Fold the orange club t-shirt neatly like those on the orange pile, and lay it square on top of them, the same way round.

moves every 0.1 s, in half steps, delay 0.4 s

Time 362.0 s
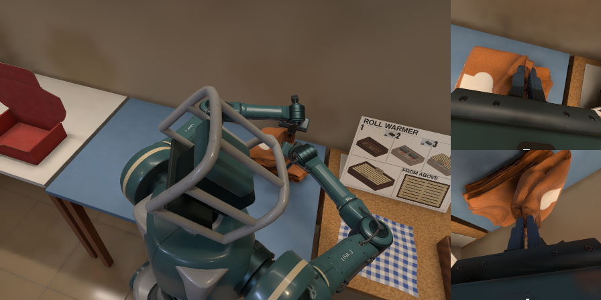C547 R572713445497572569411466531006e601674337 L582714481518582554595500468008e497663443

R522526496 L520526497
R522528496502502501500 L521526495503500499500
R521528495503502499500 L520526497
R520526497 L520528497
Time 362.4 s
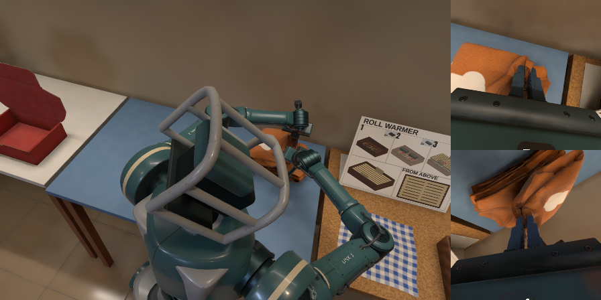C547 R576718444497571570411466530006e602677334 L586719480519582555595500468008e502666439

R517524498 L517524498
R515522497 L515522497503500499500
R514518496502500501500 L513520498
R513516498 L511516497
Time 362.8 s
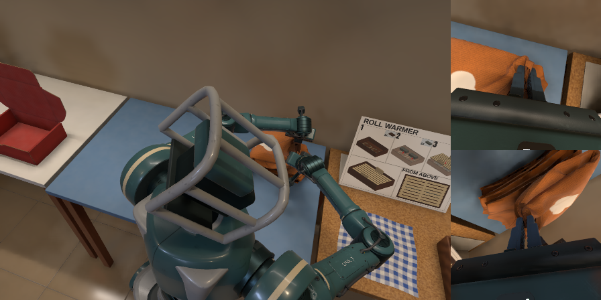C547 R581724443497570571411466531006e602680332 L590725479519581556595500468008e506669435

R507510499 L505508498
L503504499
hold
hold
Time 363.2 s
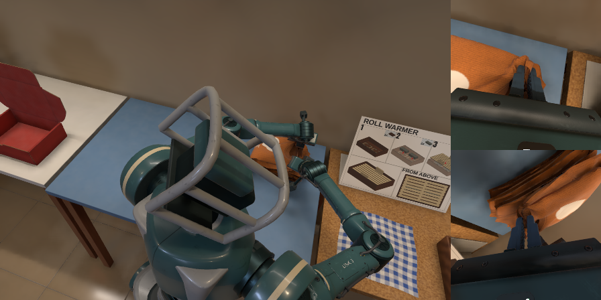C547 R584728443497570571411466530006e602682331 L593730478519580557595500468008e511672431

hold
hold
L499502502
hold
hold
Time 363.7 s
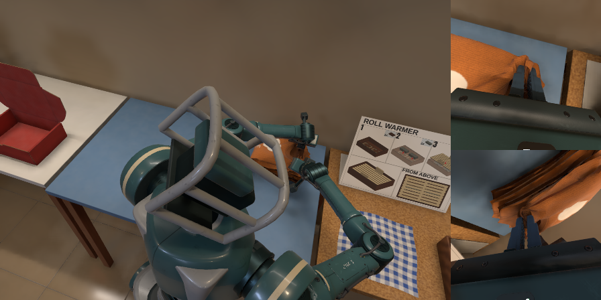C547 R585729443497570572411466530007e602682330 L594731478520580557595500468008e512673430

hold
R495492502 L495492502
R490484502 L489484503
R485478503498500499500 L484476505499500502500
R483476502 L484474505497500501500
R479472505 L482472504
R478472504497500501500 L479472505
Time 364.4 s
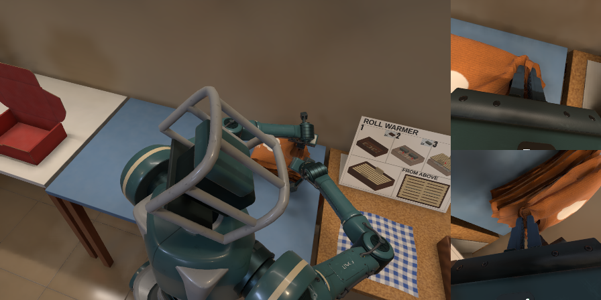C547 R584728443497570572411465530006e602682331 L593730478519580557595500468008e511673431

R475470505 L478468504497500501500
R475468505497498501500 L478468504
R475466505 L475466505
R472466506497498501500 L474464507499500502500
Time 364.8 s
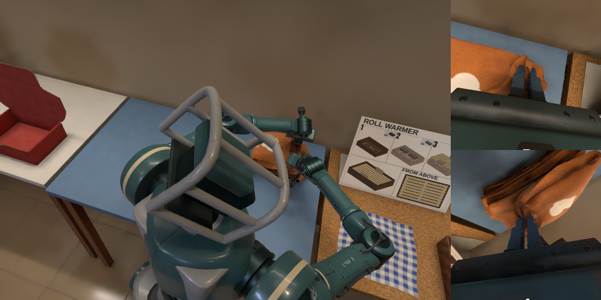C547 R580723444498570571411466531006e602680332 L590724479519581556595500468008e507670435

R471464507 L471464507496500503500
R471462507497500501500 L471464507
R471462507496500503500 L468462508496500503500
R468462508496498503500 L468462508496500503500
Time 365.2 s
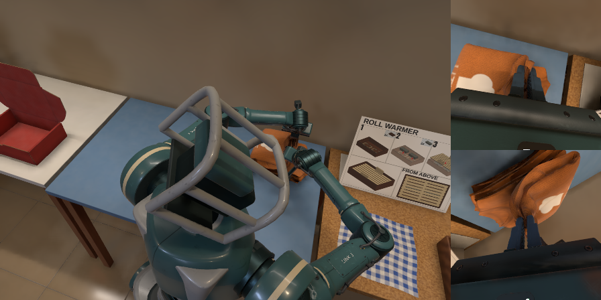C547 R575716445496572570411466530006e602676335 L585717480519581555595500468008e501666440

R468462508497498501500 L468460508495500502500
R467462507497498501500 L468462508
R467462507497498501500 L468462508497500501500
R468462510497498501500 L466464509496500503500e467474512
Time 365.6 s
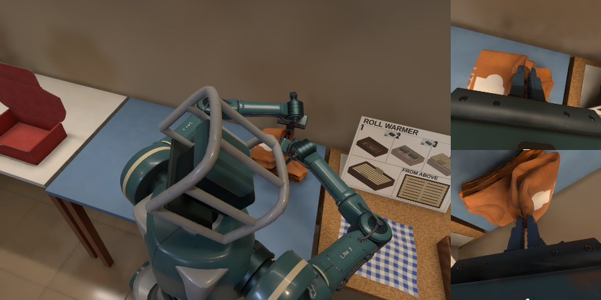C547 R569708446495573568411466531006e600672339 L578709482518583553595500468008e495662444

R466464509496500500500 L466464509
R466464509497500501500 L466464509497500501500
R467466507497498501500 L467466507497500501500
R468464508497498501500 L468464510497500501500
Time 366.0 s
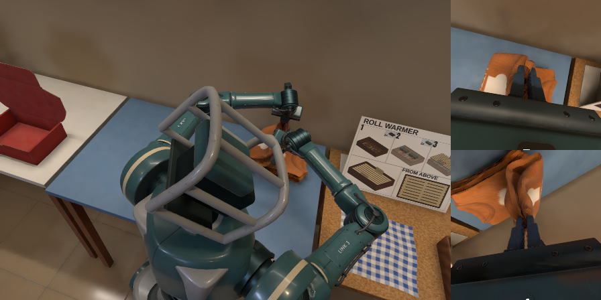C547 R562700448494575566411466530006e597667343 L572701484517584551595500468008e488658447

R466466509e479488523 L466466509496500503500
R466466509499500502500e477488522 L466466509
R467470507497500501500 L468470508497500501500
R469472506497500501500 L469474506
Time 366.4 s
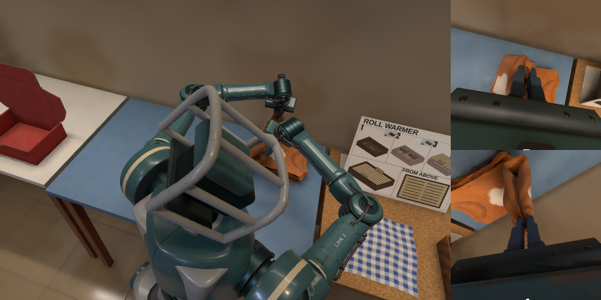C547 R554693450493576564411466530006e593662348 L564694485517586549595500468008e482653449

R471476507 L469476506
R469482506499498502500 L469482506499500502500
R471484507 L471484507
R472488506 L471488507
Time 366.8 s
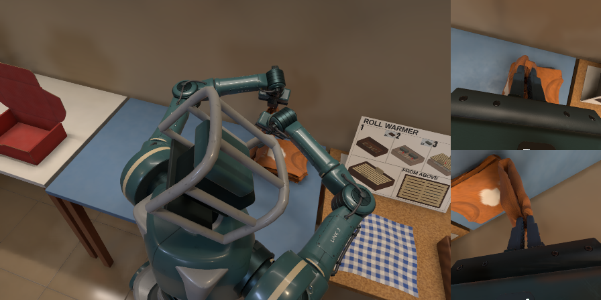C547 R547686452492577563411466531006e589659352 L558687487516587547595500468008e476651451

R473492504 L475492505
R478494504 L478494504
R487496502 L486496501
hold
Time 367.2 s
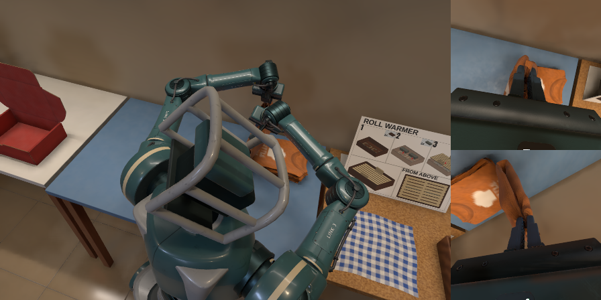C547 R541682453491578562411466530006e585656356 L551683489516587546595500468008e470649452

hold
hold
hold
hold
